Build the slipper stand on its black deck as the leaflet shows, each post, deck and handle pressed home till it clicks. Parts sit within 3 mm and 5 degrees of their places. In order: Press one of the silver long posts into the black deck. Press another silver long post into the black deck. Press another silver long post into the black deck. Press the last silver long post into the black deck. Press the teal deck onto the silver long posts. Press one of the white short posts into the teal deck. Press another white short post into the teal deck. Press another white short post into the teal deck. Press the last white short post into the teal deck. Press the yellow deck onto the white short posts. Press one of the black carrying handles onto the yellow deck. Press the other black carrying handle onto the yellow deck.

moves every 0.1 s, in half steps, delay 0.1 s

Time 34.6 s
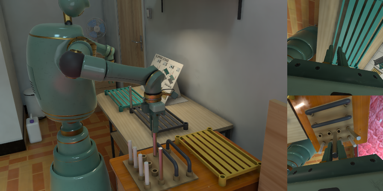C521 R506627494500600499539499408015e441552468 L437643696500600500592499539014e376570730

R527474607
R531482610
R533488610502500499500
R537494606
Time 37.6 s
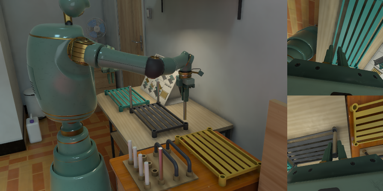C521 R548636586499600500540500408015e507574527 L437643696500600500592500539014e376571730

R508510503498500505500
R516518507497500508500
R513520506
R505518502
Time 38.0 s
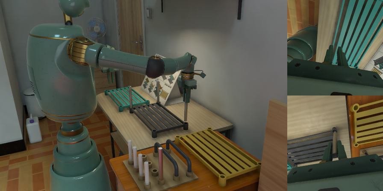C521 R550639587495600498540500408015e508575531 L438643696500600500592500539014e376571730

R499518498
R497518499
R498518501
R500518500
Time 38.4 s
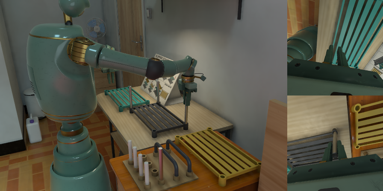C521 R551643587496600499540500408015e507577532 L437643696500600500592499539014e376571730

R499516498
R499512498
R499508498
R499506498
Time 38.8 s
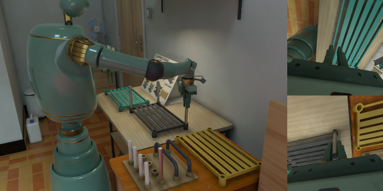C521 R551646587496600499540500408015e507578533 L437643696500600500592499539014e376571730

hold
hold
R500500500500500500500
hold
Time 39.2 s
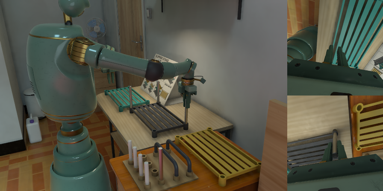C521 R550646587496600499540501408015e507579533 L437643696501600500592499539014e376571730

hold
R500500500
hold
R500500500498500501523
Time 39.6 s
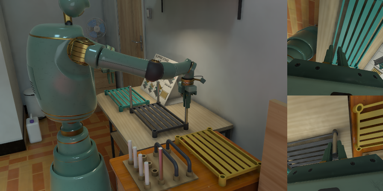C521 R551646587497600499540501408015e507579532 L437643696500600500592499539014e376571730

hold
hold
hold
R499494498
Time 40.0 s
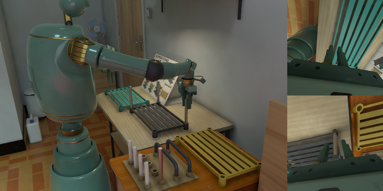C521 R551647587497600499540500408038e507579533 L438643696500600500592500539014e376571730

R499478498499500503500
R499458498
R498438501
R494428491
